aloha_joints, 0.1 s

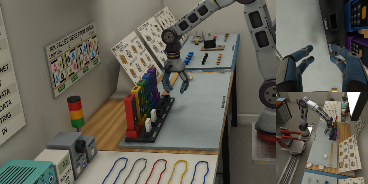R joints 11 9 115 0 56 1, 751 -85 891, 0 0 -100, 98 -21 0, 47, tips 18 -31 146, 18 31 147, -18 31 147, -18 -31 147. Torso joints 229. Base. Camera 408 1629 1506, 28 -90 -33, -96 -26 -11
[0.192, 0.163, 2.011, -0.004, 0.970, 0.018, 0.37, 0.018, -0.031, 0.146, 0.018, 0.031, 0.147, -0.018, 0.031, 0.147, -0.018, -0.031, 0.147, 0.229, 0.000, 0.000, 0.000]

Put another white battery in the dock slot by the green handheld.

[0.193, 0.163, 2.011, -0.002, 0.970, 0.017, 0.37, 0.018, -0.031, 0.146, 0.018, 0.031, 0.147, -0.018, 0.031, 0.147, -0.018, -0.031, 0.147, 0.229, 0.001, -0.044, 0.000]
